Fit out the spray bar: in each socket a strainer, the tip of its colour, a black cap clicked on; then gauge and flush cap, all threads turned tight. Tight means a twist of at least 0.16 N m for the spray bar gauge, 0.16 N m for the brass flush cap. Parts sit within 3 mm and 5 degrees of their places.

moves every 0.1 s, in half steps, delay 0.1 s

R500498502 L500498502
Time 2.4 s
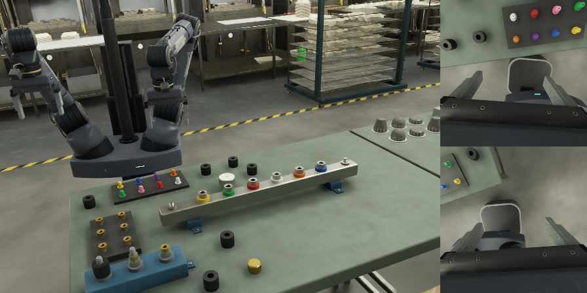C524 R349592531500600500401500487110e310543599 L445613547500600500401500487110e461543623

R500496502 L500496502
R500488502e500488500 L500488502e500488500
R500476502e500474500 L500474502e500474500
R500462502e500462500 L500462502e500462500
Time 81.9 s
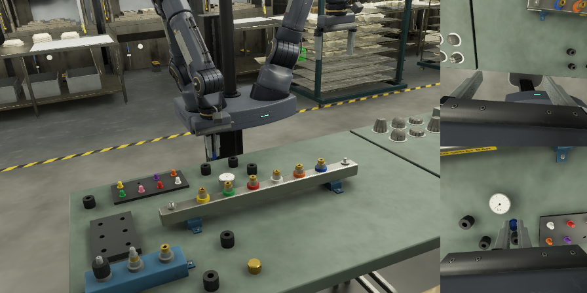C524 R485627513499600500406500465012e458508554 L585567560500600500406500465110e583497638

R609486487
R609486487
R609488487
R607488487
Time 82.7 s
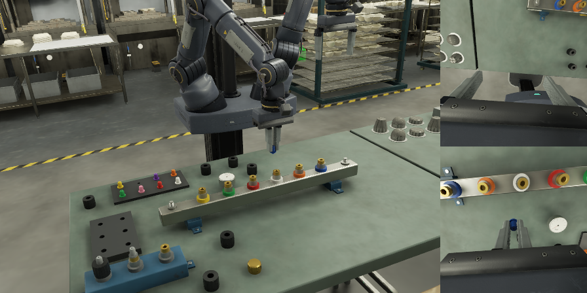C524 R531622507499600500406500465012e484517549 L585567561500600500406500465110e583497638

R601490489
R592492490
R578494490
R561494493
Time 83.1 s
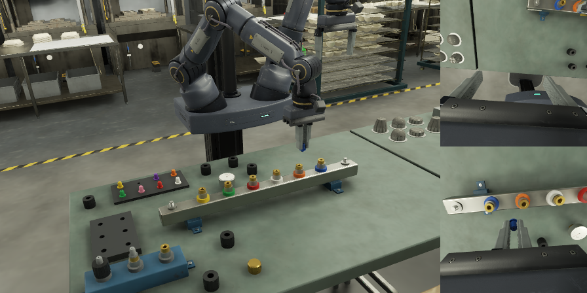C524 R552620504499600501406500465012e498526547 L585567561500600500406500465110e583497638

R546494496
R531496497
R517498498
hold
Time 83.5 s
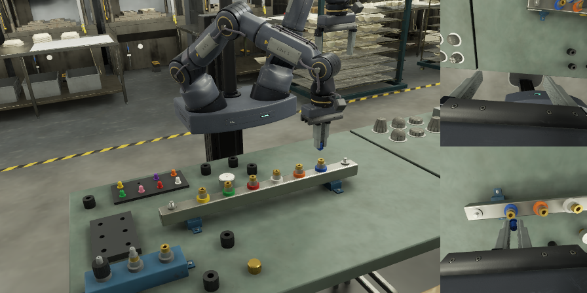C524 R563619502500600500406500465012e505532547 L585567561500600500406500465110e583497638

hold
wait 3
R496498501
hold
hold
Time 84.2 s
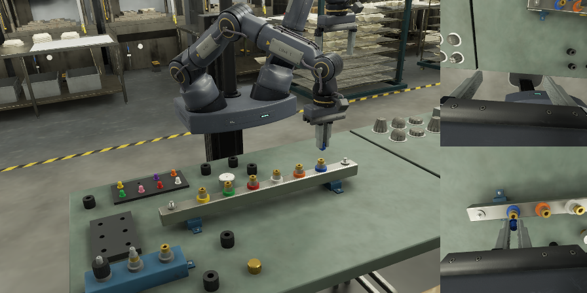C524 R563619502500600500406500465012e506533547 L585567561500600500406500465110e583497638

R496500499
hold
R498502502
R497512505
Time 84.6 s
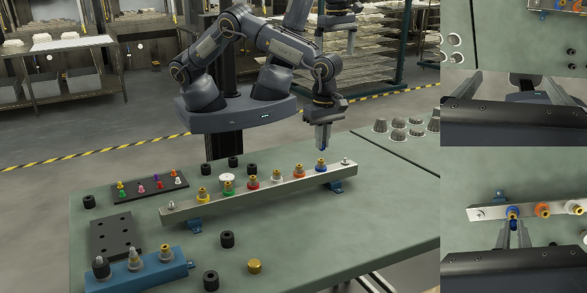C524 R563619502500600500406500465012e505533547 L585567561500600500406500465110e583497638

R496526507
R497532505
R497530503
R498524502
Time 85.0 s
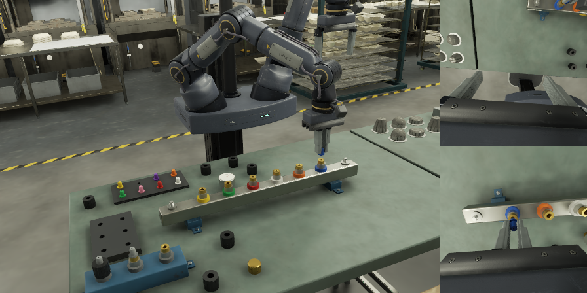C524 R563625503500600500406500465012e506534547 L585567561500600500406500465110e583497638

R498516500
R498510500
R498506502
R498504502
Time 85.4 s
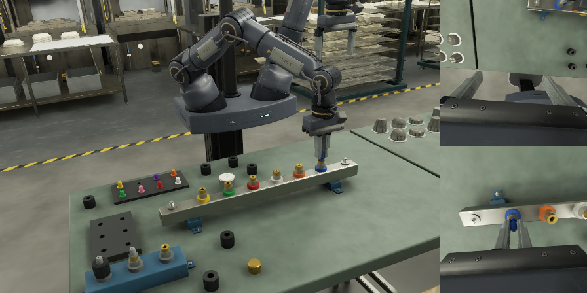C524 R563628503500600500406500465012e507536546 L585567561500600500406500465110e583497638

hold
R498498500498500500500
hold
hold
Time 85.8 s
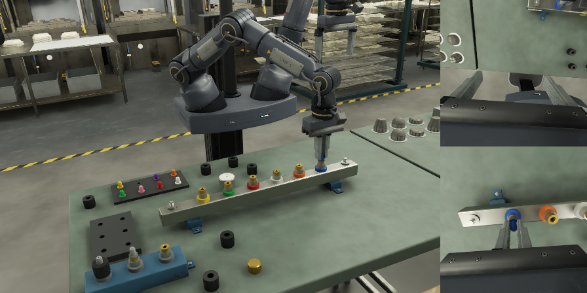C524 R563629503500600500406500465012e507536546 L585567561500600500406500465110e583497638

R498498500500500500510
R498498500500500500505
hold
hold
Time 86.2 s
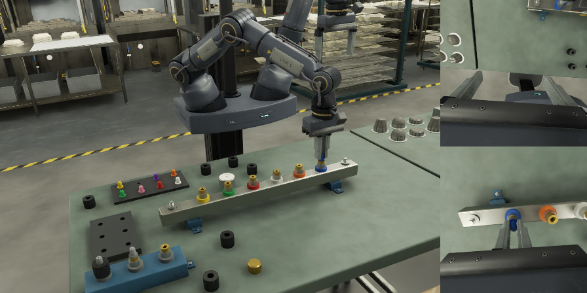C524 R563629503500600500406500465013e507536546 L585567561500600500406500465110e583497638

R498496502498500500507
R497482503
R493466505
R469462510
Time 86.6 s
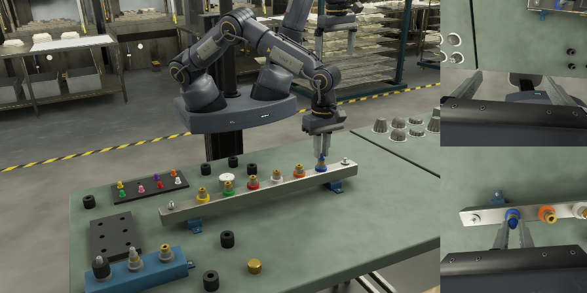C524 R563626503500600499406500465017e507535546 L585567561500600500406500465110e583497638

R443464516
R415478522
R398488525e425440504
R390498527
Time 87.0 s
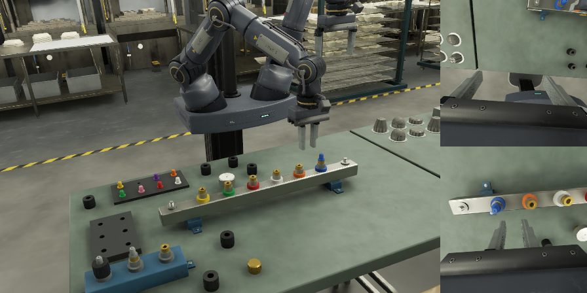C524 R551621506500600499406500465027e499525548 L585567561500600500406500465110e583497638

R391500529
R393504530
R391506529
R394508528502500500500
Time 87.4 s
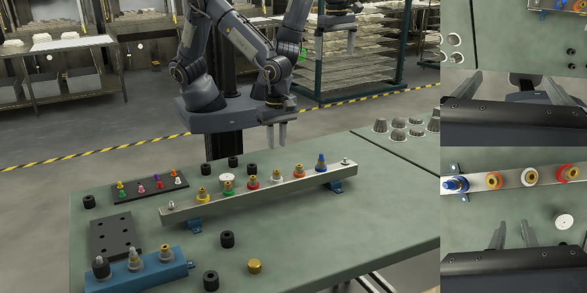C524 R529621512500600499406500465027e483514551 L585567561500600500406500465110e583497638

R392508527
R394508528
R396510528
R394512528
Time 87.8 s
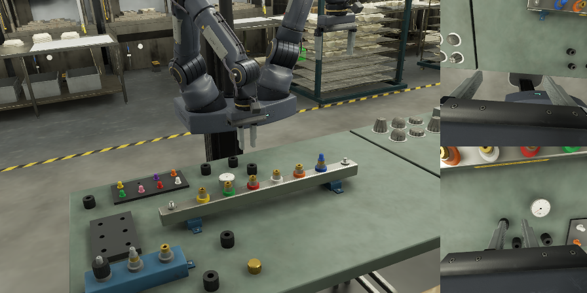C524 R507623517500600500406500465027e470508554 L585567561500600500406500465110e583497638

R394514528
R394516528
R396516528
R396518528
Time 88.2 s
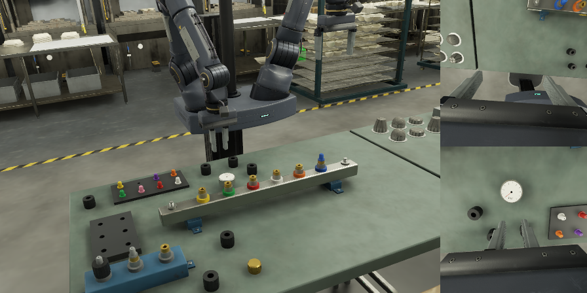C524 R485627523500600500406500465027e458505558 L585567561500600500406500465110e583497638

R396520526
R396524526
R400526527
R410528525
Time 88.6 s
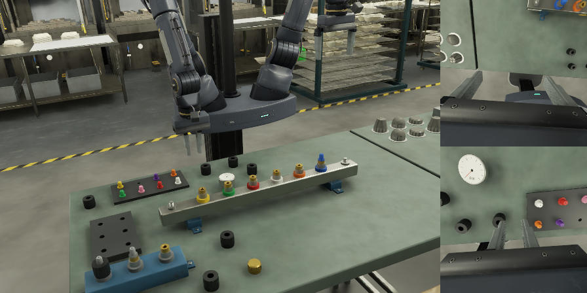C524 R466631527500600500406500465027e447504561 L585567561500600500406500465110e583497638

R422530522
R439530517
R454530514
R474526509
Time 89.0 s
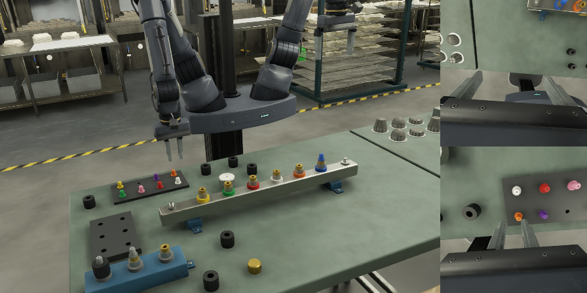C524 R449638532500600500406500465027e440506560 L584567560500600500406500465110e583497638

R487520505
R495510503
hold
R500500502
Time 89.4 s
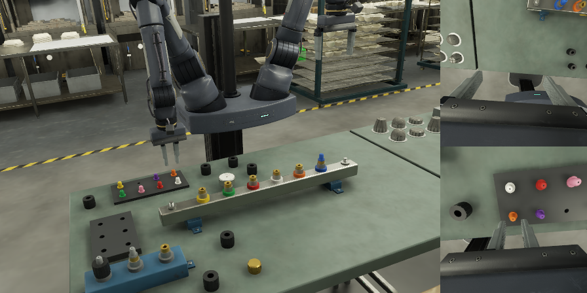C524 R446642533500600500406500465027e439509557 L585567560500600500406500465110e583497638

hold
R500502500
R500514500
R502528502
R502536502
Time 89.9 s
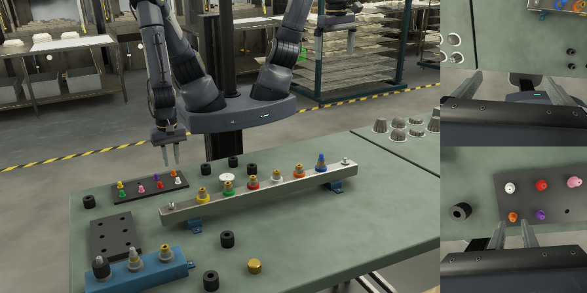C524 R446642533500600500406500465027e440510555 L584567561500600500406500465110e583497638

R500534500
R500526502
R500518502
hold
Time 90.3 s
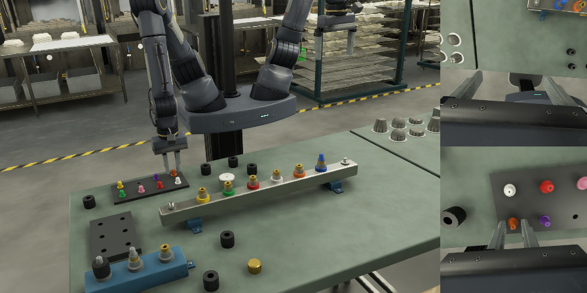C524 R446650533500600500406500465027e442515548 L585567560500600500406500465110e583497638

hold
hold
R500498502500500500480
hold
hold
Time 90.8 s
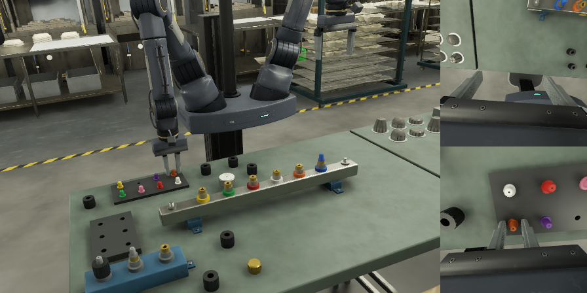C524 R446651533500600500406500465027e442516547 L584567561500600500406500465110e583497638

hold
R500500502
hold
R502490502
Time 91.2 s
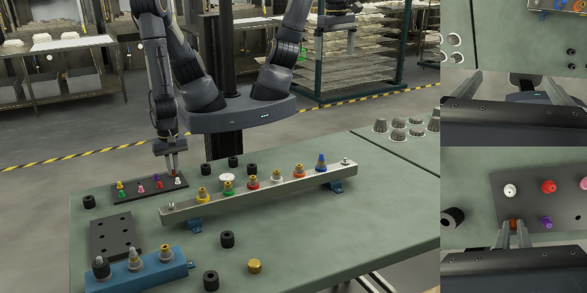C524 R446651533500600500406500465012e442516547 L585567560500600500406500465110e583497638

R502472502
R515454495
R537440488
R564438477
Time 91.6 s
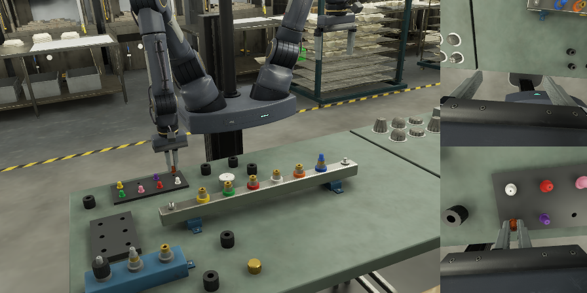C524 R447646532500600500406500465012e441512552 L584567560500600500406500465110e583497638

R584444471
R600452465
R602460465
R606466464
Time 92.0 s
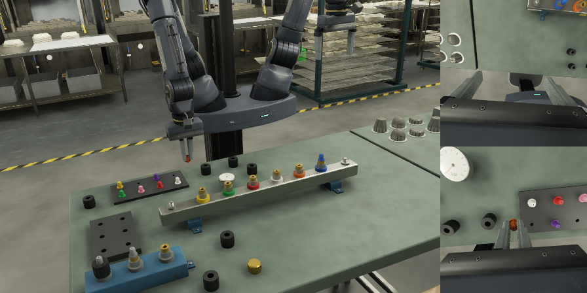C524 R463635526500600500406500465012e448506558 L585567560500600500406500465110e583497638

R609470462
R607472462
R607474462
R607478462
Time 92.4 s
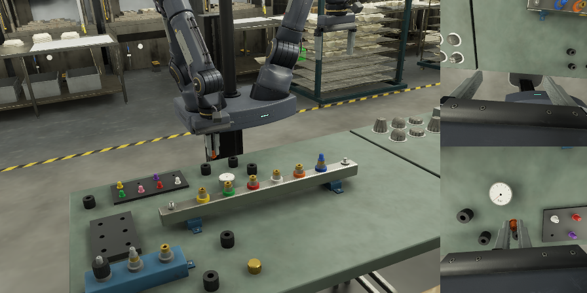C524 R485628518500600500406500465012e458506556 L585567560500600500406500465110e583497638

R609480460
R609480462
R609480462
R607482462
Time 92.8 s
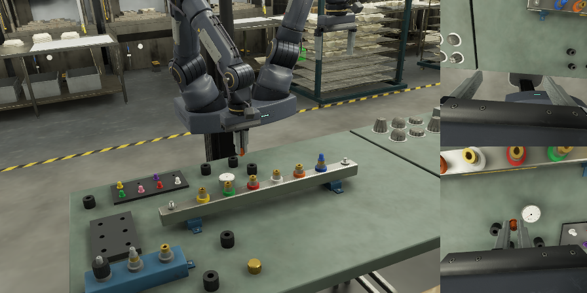C524 R507624510500600500406500465012e470510552 L585567560500600500406500465110e583497638

R607484462
R600486465
R593488467
R573490473
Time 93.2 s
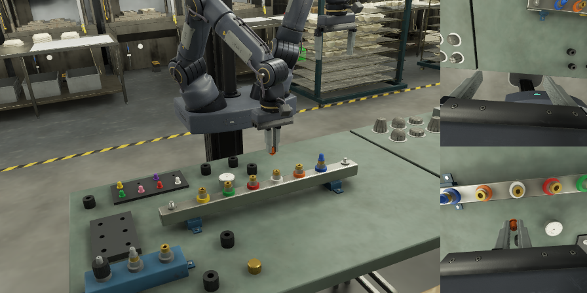C524 R527621503500600500406500465012e484518547 L585567561500600500406500465110e583497638

R562492479
R547494484
R531496488
R520496494
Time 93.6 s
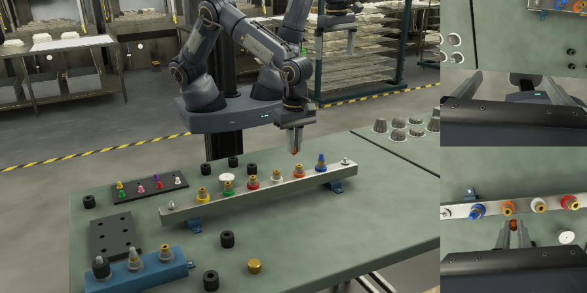C524 R542619497500600500406500465012e493525545 L585567561500600500406500465110e583497638

hold
hold
hold
hold
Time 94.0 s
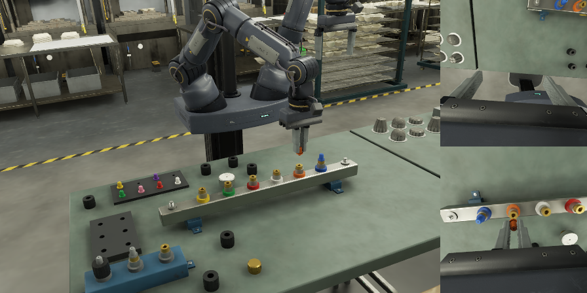C524 R546619496500600500406500465012e495526545 L585567561500600500406500465110e583497638

R498514500
R498528500
R498536502
R498532502
R498524502
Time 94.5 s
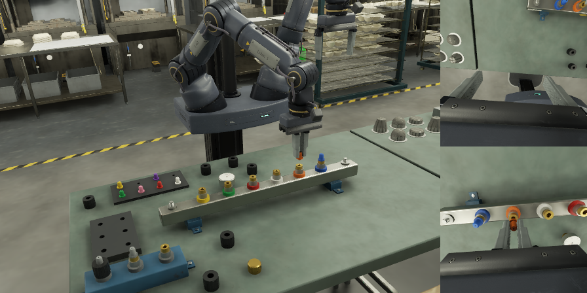C524 R546624496500600500406500465012e496528544 L585567561500600500406500465110e583497638

R498516502
R498510502
R498506502
hold
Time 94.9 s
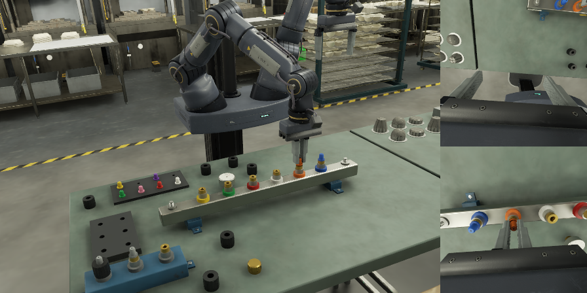C524 R546628496500600500406500465012e496530543 L585567561500600500406500465110e583497638

R498500502
hold
hold
R498498502500500500510
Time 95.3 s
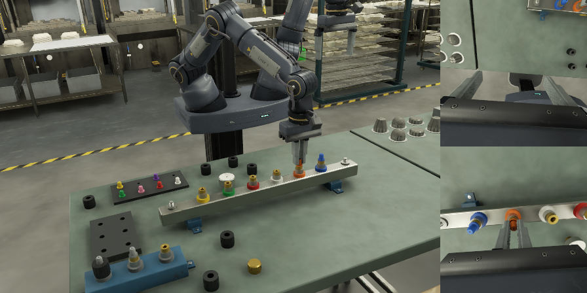C524 R546629496500600500406500465012e496530543 L585567561500600500406500465110e583497638

R498498502500500500505
hold
hold
R498490502500500500510
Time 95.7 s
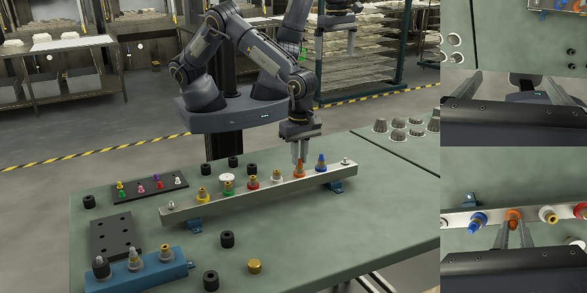C524 R546628496500600500406500465017e496530543 L585567561500600500406500465110e583497638

R500474502
R485462505
R459460511
R427470517
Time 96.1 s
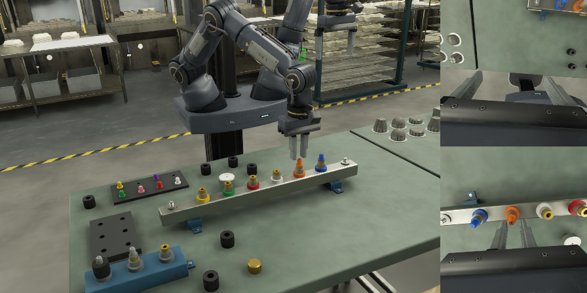C524 R544623496500600500406500465027e495528544 L585567561500600500406500465110e583497638

R405484522
R396498524
R394502528
R390506527500500500500
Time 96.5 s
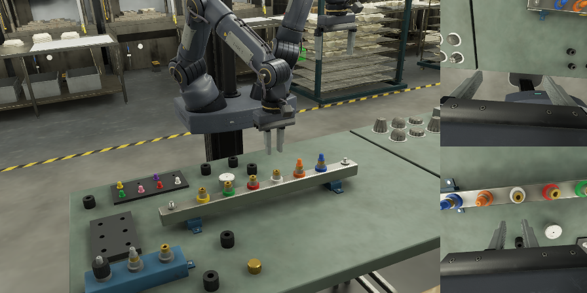C524 R525621501500600500406500465027e483518547 L585567561500600500406500465110e583497638

R392508527
R394510526
R394512526
R394514526
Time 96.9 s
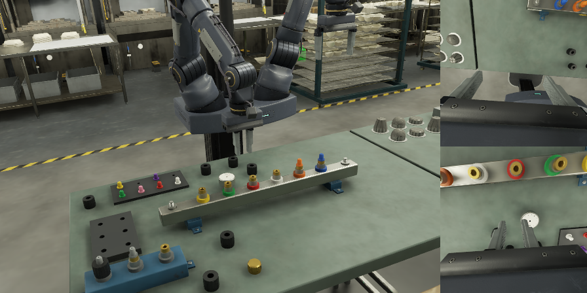C524 R506623505500600500406500465027e469511551 L585567561500600500406500465110e583497638

R396516526
R394520526
R396522526
R396524526
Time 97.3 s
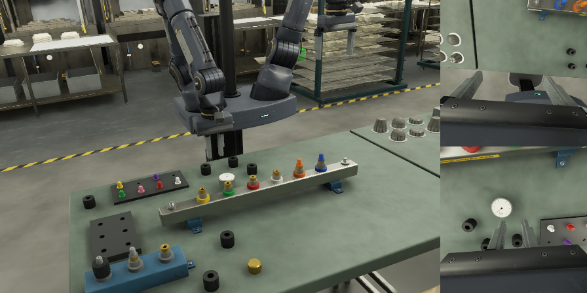C524 R482627511500600500406500465027e458508554 L585567561500600500406500465110e583497638

R396528526
R403532524
R415534522
R435532516
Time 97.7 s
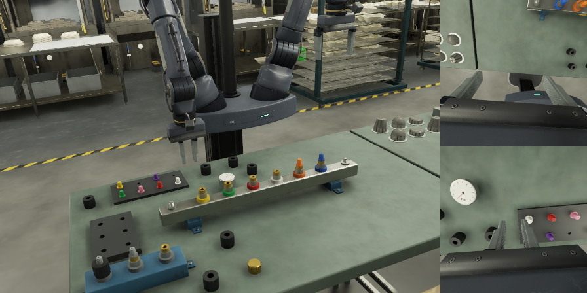C524 R461633516500600500406500465027e448508555 L584567561500600500406500465110e583497638

R450532514
R465530509
R480526508
R493518505
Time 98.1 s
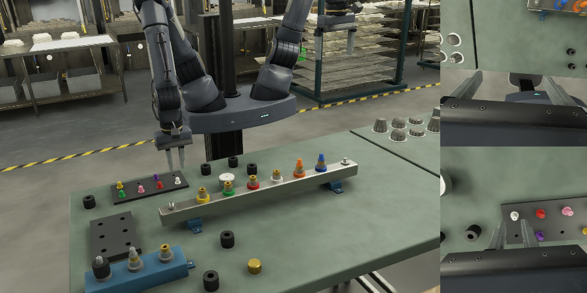C524 R452640518500600500406500465027e443511553 L584567560500600500406500465110e583497638

hold
hold
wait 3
R502498502
hold
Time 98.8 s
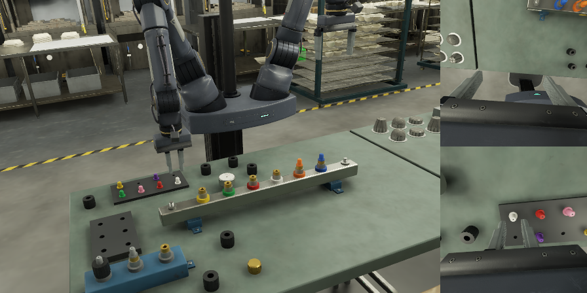C524 R451642519500600500406500465027e443512551 L584567560500600500406500465110e583497638

R502498502
hold
hold
R500514502
R500530502
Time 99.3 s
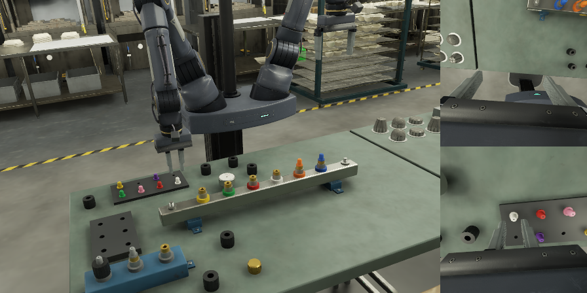C524 R452642519500600500406500465027e443512551 L585567560500600500406500465110e583497638

R498538502
R500536502
R500528502
R500518502
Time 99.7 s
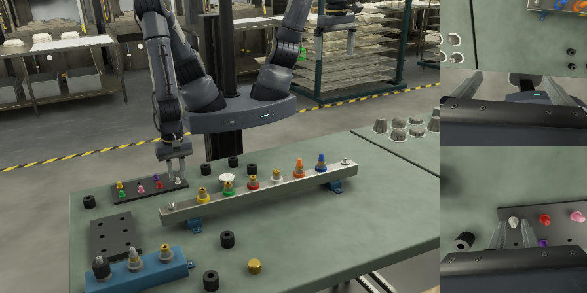C524 R452648519500600500406500465027e445516545 L585567560500600500406500465110e583497638

hold
hold
hold
R500500502500500498480
hold
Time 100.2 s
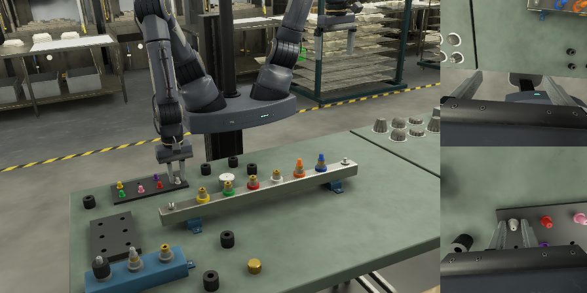C524 R452651519500600500406500465027e445518544 L584567560500600500406500465110e583497638

hold
hold
hold
hold
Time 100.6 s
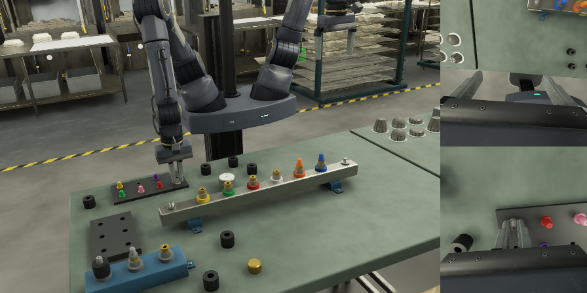C524 R451651519501600500406501465012e444519544 L584567560500600500406500465110e583497638

R502488502
R502470500
R515450497
R535436489
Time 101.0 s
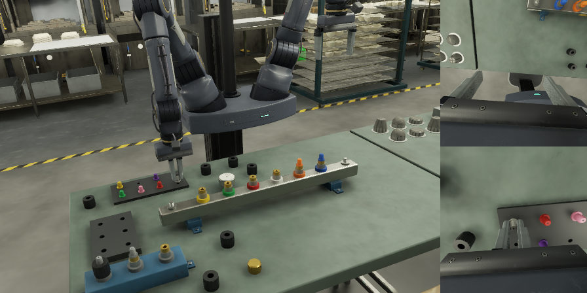C524 R452649519501600500406501465012e444517545 L584567560500600500406500465110e583497638

R560432478
R581438469
R596446464
R604454463
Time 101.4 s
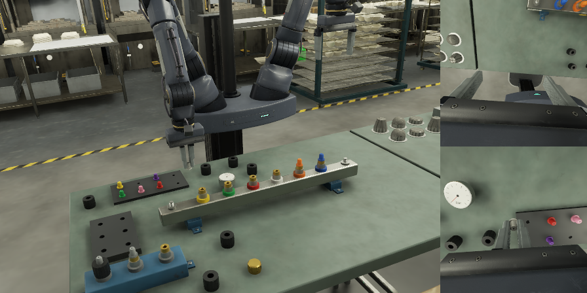C524 R465634513501600500406501465012e448510552 L585567561500600500406500465110e583497638

R607460462
R604466463
R609470460
R607474462
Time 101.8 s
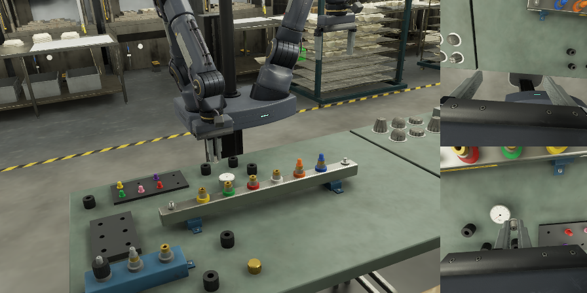C524 R487627505500600500406501465012e458510551 L585567560500600500406500465110e583497638

R609474460
R609476460
R602480463
R591484467
